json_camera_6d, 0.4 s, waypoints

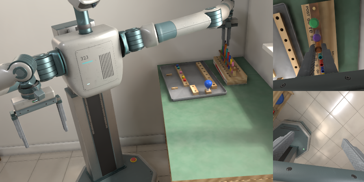R -317 155 940, 11 87 48, -84 34 -41, 128. L 594 -314 1784, 11 87 48, 99 -9 -6, 18. Base. Camera 833, -12 -87 -48
{"right": {"position": [-0.317, 0.155, 0.940], "rotation": [0.523, 0.355, -0.775, -0.845, 0.338, -0.415], "gripper": 0.128}, "left": {"position": [0.594, -0.314, 1.784], "rotation": [0.009, -0.480, 0.877, 0.994, -0.095, -0.062], "gripper": 0.018}, "base": [0.000, 0.000, 0.000]}

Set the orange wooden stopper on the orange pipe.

{"right": {"position": [-0.315, 0.154, 0.940], "rotation": [0.523, 0.355, -0.775, -0.845, 0.336, -0.416], "gripper": 0.128}, "left": {"position": [0.594, -0.320, 1.781], "rotation": [0.009, -0.481, 0.877, 0.994, -0.094, -0.062], "gripper": 0.033}, "base": [0.000, 0.000, 0.000]}
